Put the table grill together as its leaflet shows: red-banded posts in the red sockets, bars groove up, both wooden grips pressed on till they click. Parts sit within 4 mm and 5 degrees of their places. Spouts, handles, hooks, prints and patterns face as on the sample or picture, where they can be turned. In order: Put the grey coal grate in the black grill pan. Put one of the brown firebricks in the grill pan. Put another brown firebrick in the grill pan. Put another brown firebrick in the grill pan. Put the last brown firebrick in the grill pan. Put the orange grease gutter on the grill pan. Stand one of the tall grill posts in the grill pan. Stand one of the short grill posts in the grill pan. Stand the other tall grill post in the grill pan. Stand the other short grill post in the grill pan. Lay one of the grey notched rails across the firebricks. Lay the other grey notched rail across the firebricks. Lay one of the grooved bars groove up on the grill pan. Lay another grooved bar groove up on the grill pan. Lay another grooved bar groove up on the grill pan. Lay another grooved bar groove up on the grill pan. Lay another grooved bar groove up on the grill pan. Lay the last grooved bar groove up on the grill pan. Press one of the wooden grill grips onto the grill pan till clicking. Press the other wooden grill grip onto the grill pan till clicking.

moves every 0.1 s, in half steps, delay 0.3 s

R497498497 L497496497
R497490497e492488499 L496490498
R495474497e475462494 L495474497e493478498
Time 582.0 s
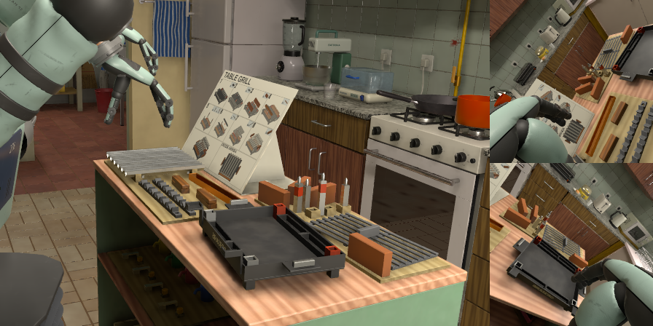C516 R456556497500600500599500513081t513490603i518589604m503590605e456506423 L436545580500600500401500487080t513510603i518411604m503410605e368551607

R492458496500500497500e464442493 L492458496500500497500e490460498
R492446496e464436493 L491446495e492450499
R495446497e469440494 L495446497e493446498
R500456497e476448496 L500454497e494450499
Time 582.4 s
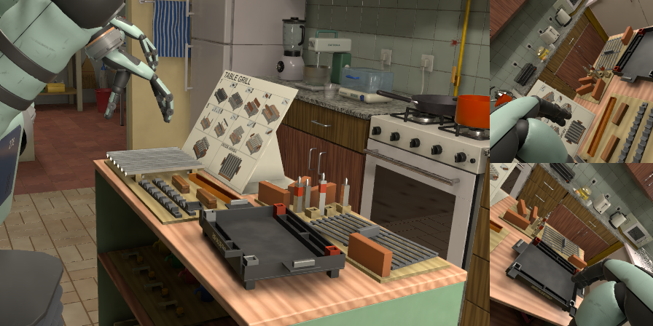C516 R455552497500600500599500513081t513490603i518589604m503590605e453503422 L436541580500600500401500487080t513510603i518411604m503410605e368549607

R504462499501500502500e480452498 L503460497e496454498
R506470498e484456500 L504468499501500502500e493460501
R503484497e491468502 L504484499e493474501
R500496497 Le498492501
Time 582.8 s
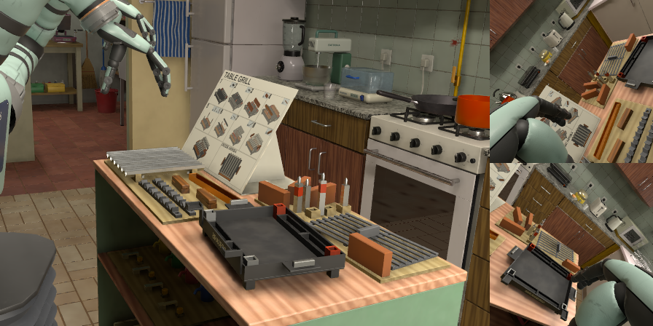C516 R455541497501600500599499513081t513490603i518589604m503590605e446489421 L435530580501600500401501487080t513510603i518411604m503410605e366537606

R499500498500500500500
hold
hold
L497496497500500500500
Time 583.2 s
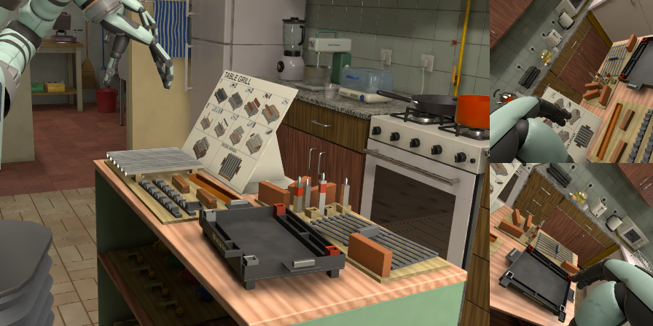C516 R455539497500600500599500513081t513490603i518589604m503590605e444482421 L436528580500600500401500487080t513510603i518411604m503410605e365531607

L496496495 B502498495
B508495484
B515490470
B522485456
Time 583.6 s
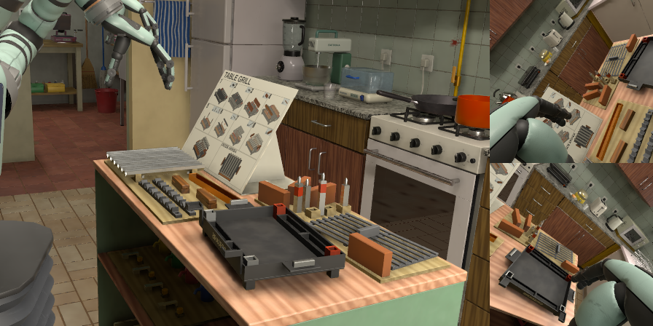C516 R456539497500600500599500513081t513490603i518589604m503590605e444482421 L437528580500600500401500487080t513510603i518411604m503410605e365532607

B528480445
B532477437
B534475431
B535474428
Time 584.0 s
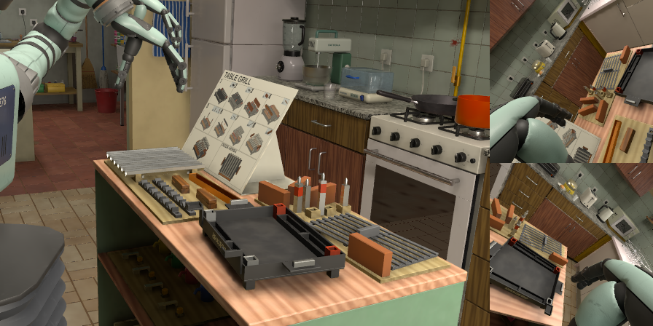C516 R465539485501600500600499502081t513490603i518589604m503590605e445482411 L454528569500600500400500498080t513510603i518411604m503410605e383531603

R492494499500500500500 B534474428
B532475432
B530478439
B526482448
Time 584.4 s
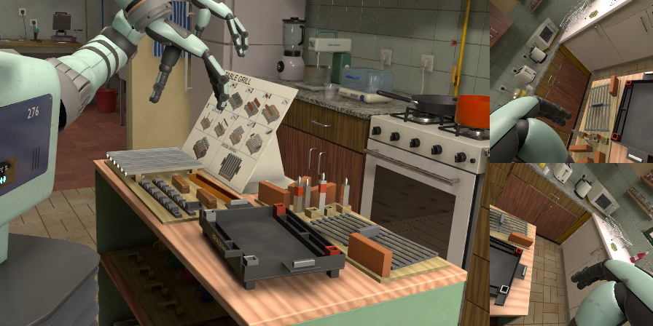C516 R483539454500600500598500481081t513490603i518589604m503590605e447482388 L490528539500600500402500519080t513510603i518411604m503410605e425531589

B520486460
B513491473
B506496488
hold
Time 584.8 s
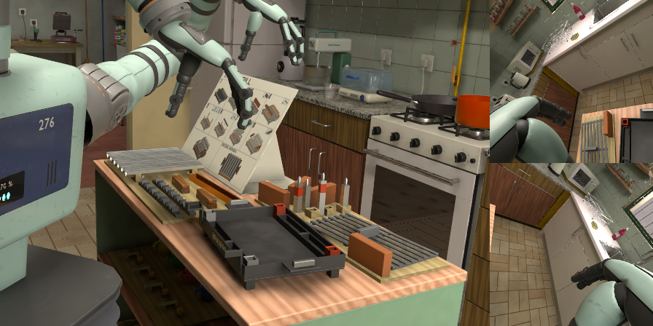C516 R491539427500600500593500464081t513490603i518589604m503590605e444482368 L513528509500600500407500536080t513510603i518411604m503410605e460532569

hold
hold
hold
hold
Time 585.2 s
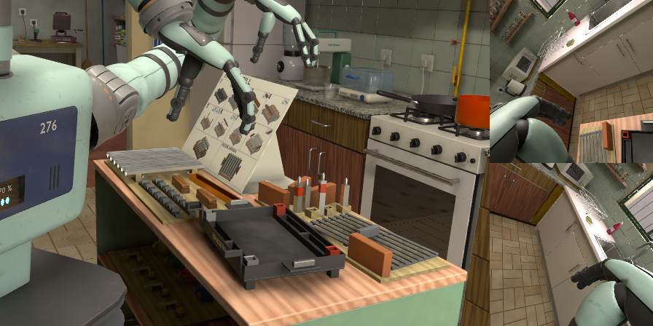C516 R491539423500600500592500461081t513490603i518589604m503590605e442482363 L516528504500600500408500539080t513510603i518411604m503410605e468532563

hold
hold
hold
hold
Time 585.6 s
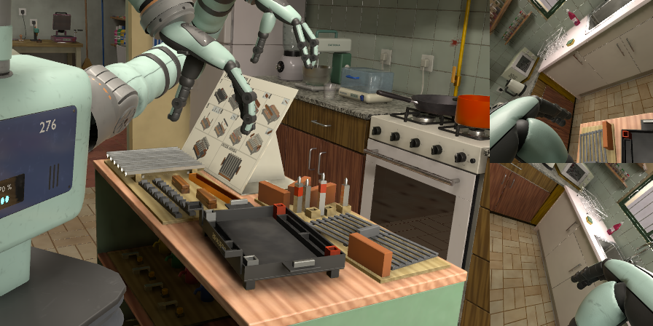C516 R491539422500600500592500461081t513490603i518589604m503590605e442482362 L517528504500600500408500539080t513510603i518411604m503410605e469531563

L505510503500502500500t500499500i500501500m500502500
L517524505500506500500t500493501i500507501m500507500
L530542509500512500500t500489501i500512501m500512500
L542560517500516500500t500485501i500514501m500512500
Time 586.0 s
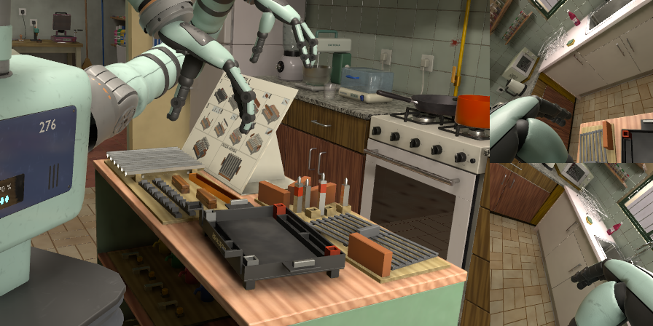C516 R491539423500600500592500461081t513490603i518589604m503590605e442482363 L516528504500600500408500539080t513510603i518411604m503410605e468532563

L549572522502518499500t500487500i500512500m500512500
L550576524500518497500t500488500i500511500m500512500
L553578524499518498500t500488500i500511500m500512500
L554578523499518498500t500487500i500512500m500512500
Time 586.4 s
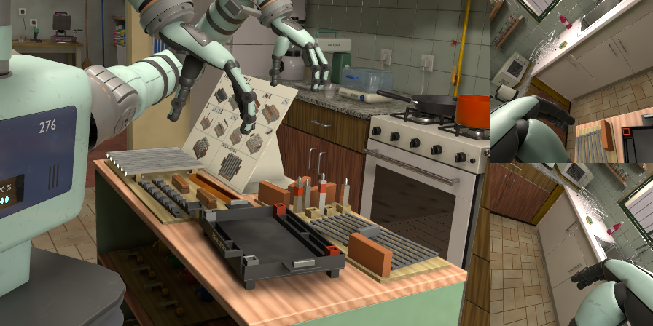C516 R491539423500600500592500461081t513490603i518589604m503590605e442482363 L525540507499600500412499548062t513498605i518424606m504422605e467538564

L554580523502520499500t500488500i500512500m500512500
L554580523502520499500t500491500i500506500m500507500
L554578523500518497500t500497500i500505500m500505500
L554578523500518497500i500501500m500501500
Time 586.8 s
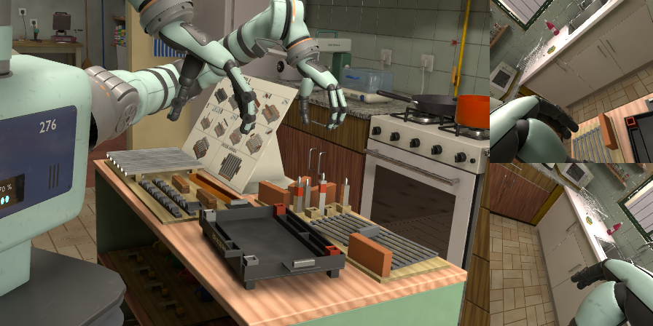C516 R491539423500600500592500461081t513490603i518589604m503590605e442482363 L537558513500600500420500560034t513484605i518438606m504436605e467547565

L554580523499520498500t500496499i500506499m500503500e529542485
L556580525500520500500t500498500i500501500e537546478
L554578523502518499500t500495499i500504499m500502499
L553576521500518497500t500500501i500499500m500501500
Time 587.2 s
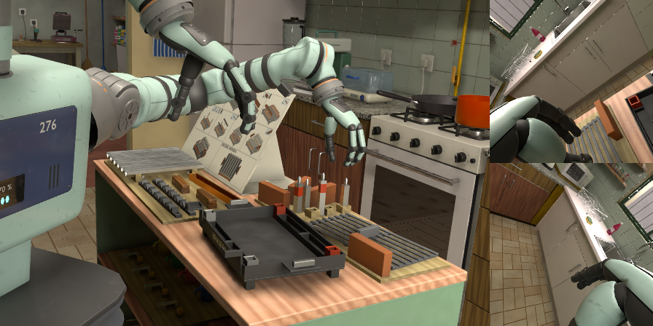C516 R491539423500600500592500461081t513490603i518589604m503590605e442482363 L550576518500600500430500571023t513479605i518443606m504442605e471553564

L541572516500514497500t500501500
L526566510502508499500
L512548506502504499500t500501500
L501530502
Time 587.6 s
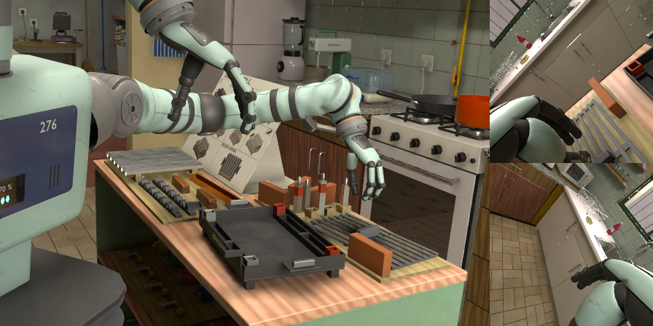C516 R491539423500600500592500461081t513490603i518589604m503590605e442482363 L562595523500600499441500581017t513476604i518446605m504445605e479563558

L497514500
hold
hold
hold
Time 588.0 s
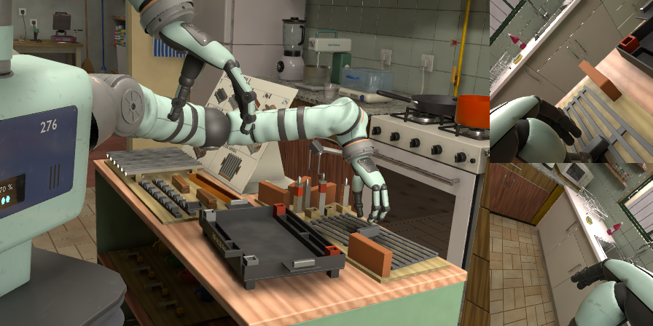C516 R491539423500600500592500461081t513490603i518589604m503590605e442482363 L565605524500600500443500582019t513477605i518445605m504445605e482570554

hold
hold
L494492499
hold
L496494498
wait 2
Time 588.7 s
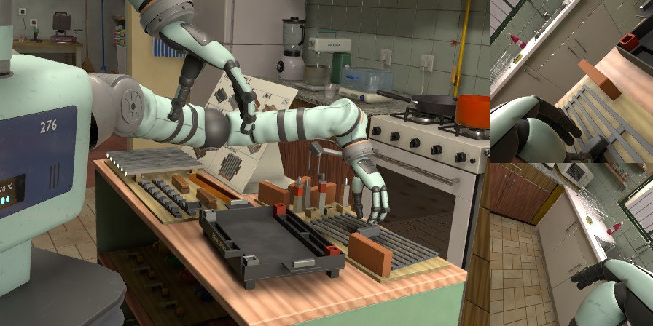C516 R491539423500600500592500461081t513490603i518589604m503590605e442482363 L565605524500600500443500582019t513477605i518445605m504445605e482571554

L500506497
L503518497
L503524500
L501526502
L499524498
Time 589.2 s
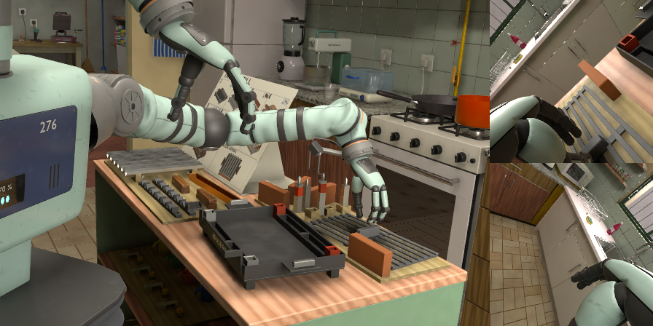C516 R491539423500600500592500461081t513490603i518589604m503590605e442482363 L565606524500600500443500582019t513477605i518445605m504445605e482571554

L497518497
L496508498
hold
hold
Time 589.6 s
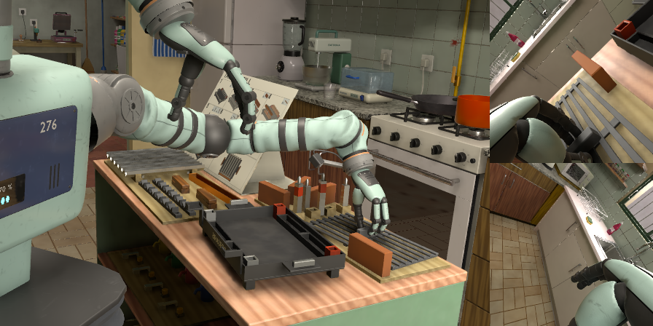C516 R491539423500600500592500461081t513490603i518589604m503590605e442482363 L566612524500600500443500582019t513477605i518445605m504445605e483574553

Lt500497500i500502500m500503500
Lt500495500i500504500m500505500
Li500504500m500505500
Lt500494500i500505500m500505500
Lt500495500i500505500m500501500
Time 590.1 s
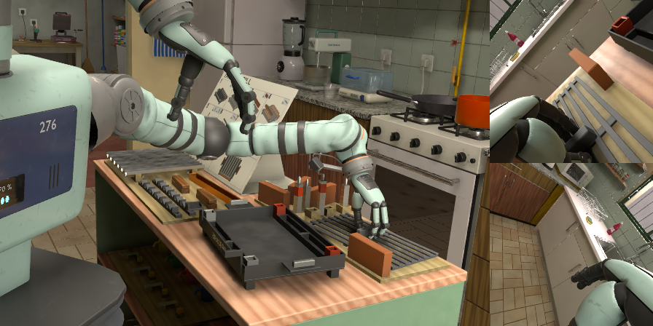C516 R491539423500600500592500461081t513490603i518589604m503590605e442482363 L566613524500600500443500582019t513477605i518445605m504445605e482575552

Lt500495500i500499500
Lt500498499i500501499m500502499
Lt501488496i499508497m500506498
Lt503479491i499516494m500510496
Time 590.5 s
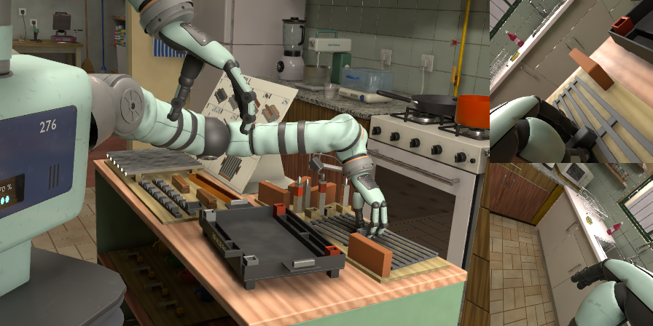C516 R491539423500600500592500461081t513490603i518589604m503590605e442482363 L566613524500600500443500582009t513471605i518450606m504449606e482575552

Lt504472486i499520491m500512494
hold
Lm501511495
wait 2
L498494501
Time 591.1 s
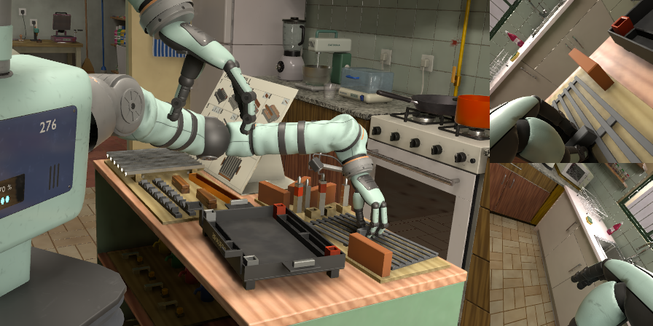C516 R491539423500600500592500461081t513490603i518589604m503590605e442482363 L565613524500600500443500582005t512469604i516451605m502451605e482575552

L498480501
L497460500
L493438495500502500500
L487422493
L476420489498502501500
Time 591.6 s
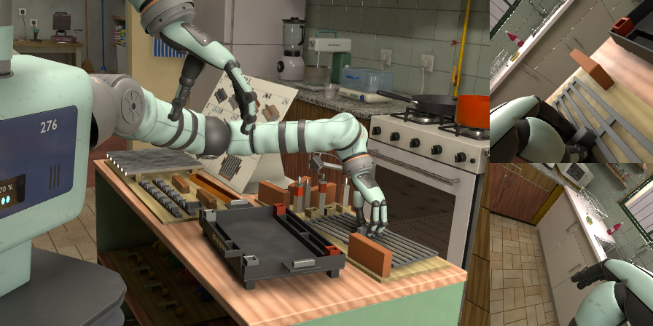C516 R492539423500600500592500461081t513490603i518589604m503590605e442482363 L566612524500600500443500582005t512469604i516451605m504451605e482575553

L463428486498504504500t502473486m500509495
L441436481495508507500
L421440471495510509500
L407446467494512512500e456482525
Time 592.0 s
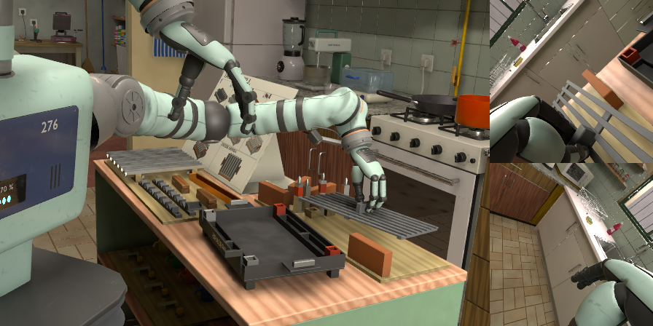C516 R491539423500600500592500461081t513490603i518589604m503590605e442482362 L562598523499600500444500583005t514469604i515451605m504452605e482567556

L402450464493512513500e456488522
L402452464492512512500e453486522
L402454464493514513500t501473487
L400460465493514513500
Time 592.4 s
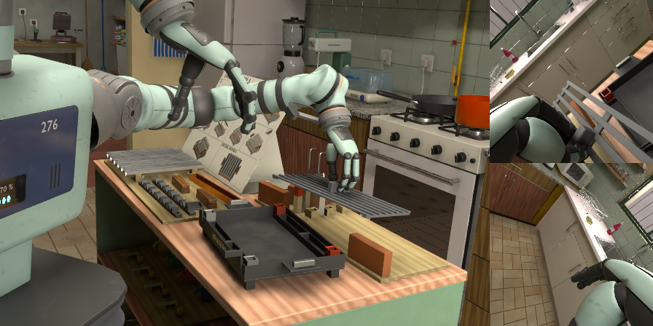C516 R491539423500600500592500461081t513490603i518589604m503590605e442482362 L545587517492600496451499587005t513469604i515451605m503452605e474560562

L403472465493512513500
L419502470495510509500
L441532478496508508500
L467554488
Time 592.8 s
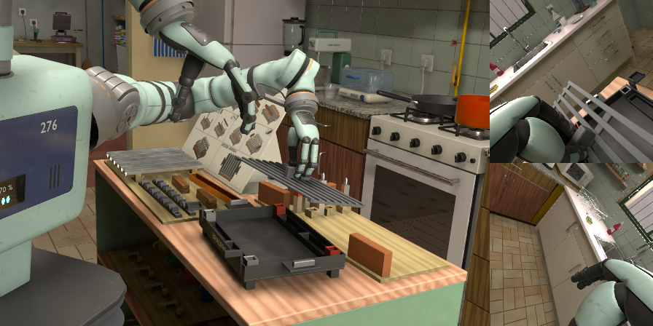C516 R491539423500600500592500461081t513490603i518589604m503590605e442482362 L524579509483598493459500591005t513469604i515451605m503452605e464558566

L485564494498502504500
L493552498
L496532498
L496512498t501473486
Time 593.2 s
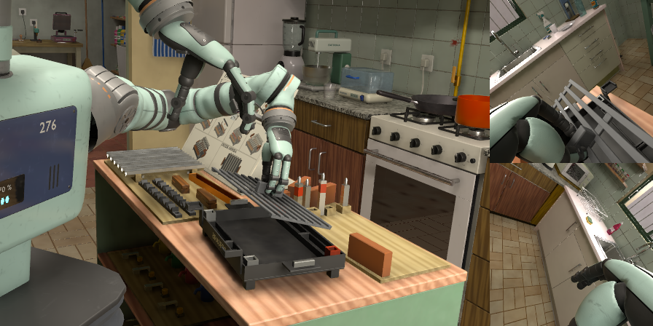C516 R491539423500600500592500461081t513490603i518589604m503590605e442482363 L513589505478597492464500593005t512469604i515451605m503452605e457564567

hold
hold
hold
L497490500501504494500
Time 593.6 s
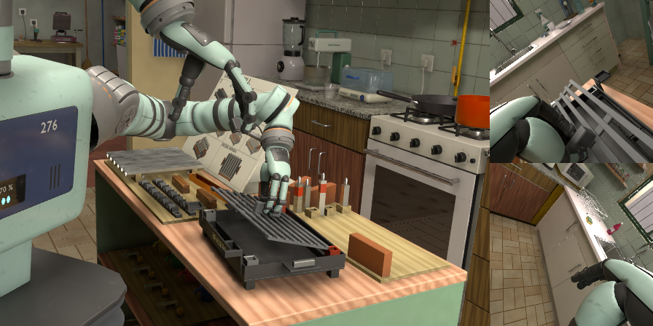C516 R491539423500600500592500461081t513490603i518589604m503590605e442482362 L513596505477597491464500593005t512469604i515451605m503452605e455569566

L494488499500510490500
L492488499500510490500
L492488499501508492500
L494490499501506494500
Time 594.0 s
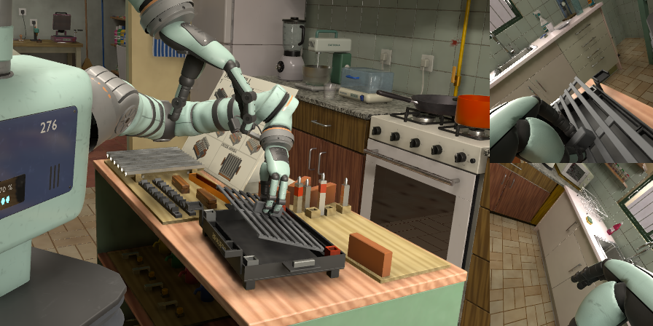C516 R491539423500600500592500461081t513490603i518589604m503590605e442482362 L513596505480598492466501594005t510469604i515451605m503451605e455570566

hold
hold
L496492498500494500500
L496492498497488500500
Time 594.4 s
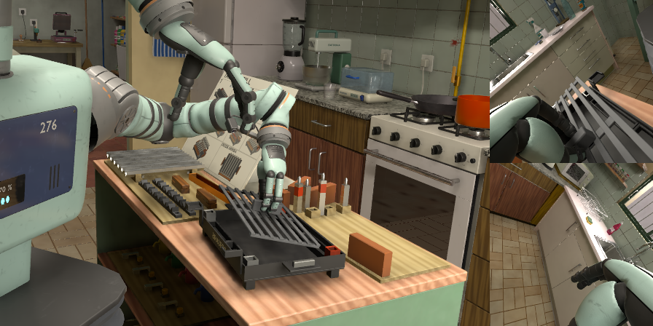C516 R491539423500600500592500461081t513490603i518589604m503590605e442482362 L512595505484598493471502596005t510469604i515451605m503450605e454571566

L496492498497486500500
L496492498499488498500
hold
L497492500500498500500
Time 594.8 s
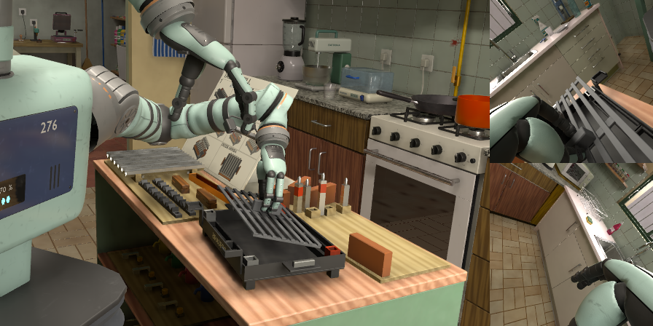C516 R491539423500600500592500461081t513490603i518589604m503590605e442482362 L512595505484598491466504594005t510469604i515451605m503450605e452572566

hold
hold
L496500498502498499500e497512497
L495510497502496499500
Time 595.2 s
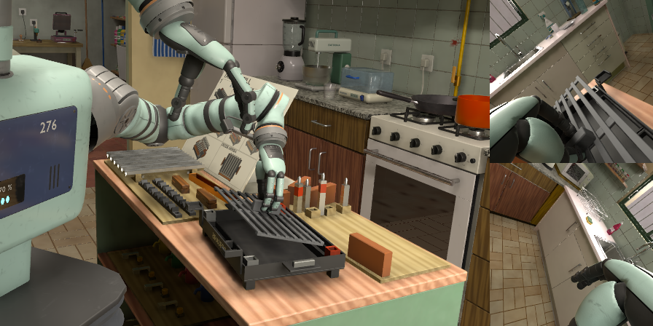C516 R491539423500600500592500461081t513490603i518589604m503590605e442482362 L512595505485598490462504592005t510469604i515451605m503450605e451572566

L496518495502496499500
L497522497
L500520500
L501516502t504474487
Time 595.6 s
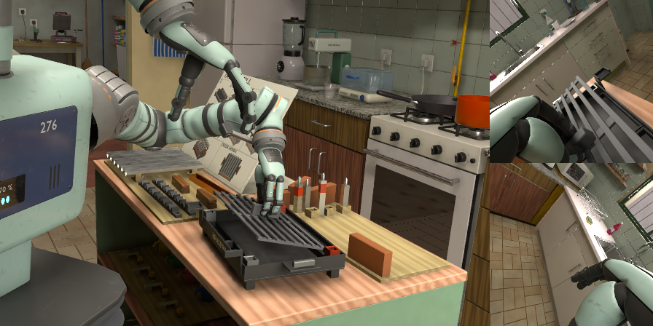C516 R491539423500600500592500461081t513490603i518589604m503590605e442482362 L512598505485598490460503592005t510469604i515451605m503450605e450575565

L507508502
L510500502500500497500
L504500502502500493500
L496504498506502488500
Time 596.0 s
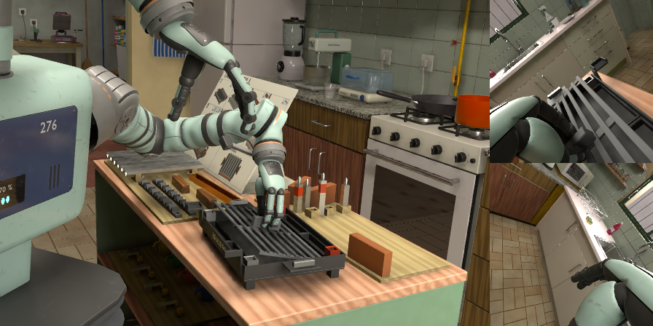C516 R491539423500600500592500461081t513490603i518589604m503590605e442482362 L513604505485598490460503591005t510469604i515451605m503450605e449578564

L489506496507502484500
L489506496506500482500
L492506496504500486500
L492506496504500489500
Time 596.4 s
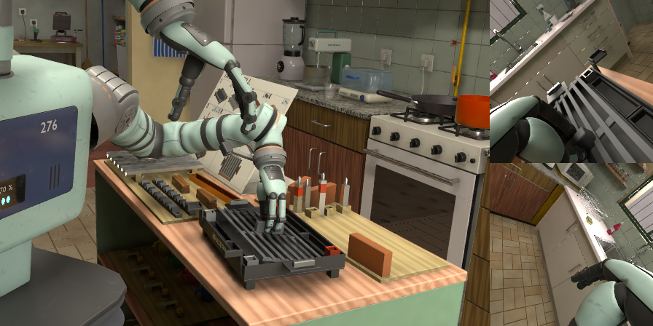C516 R491539423500600500592500461081t513490603i518589604m503590605e442482362 L514606506491599493461503592005t510469604i515451605m503450605e448581563

L493504498
L496502498500500497500
hold
hold
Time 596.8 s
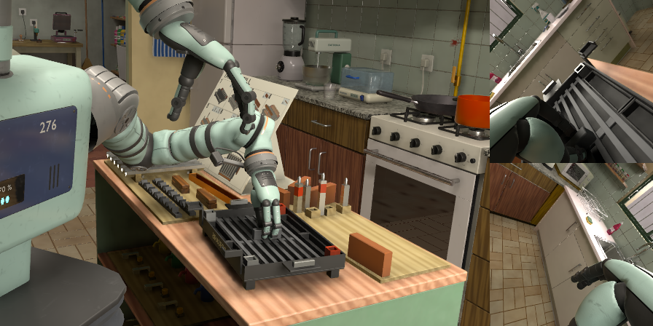C516 R491539423500600500592500461081t513490603i518589604m503590605e442482362 L513609505501600496461504592005t510469604i515451605m503450605e444585561

hold
L497500500t502486495i501510496m501505498
Lt499500500i500501500m500501500
Lt500501500i500499500m500499500
Lt500502500i499498500m500498500
Lt500502500i500498500m500498500
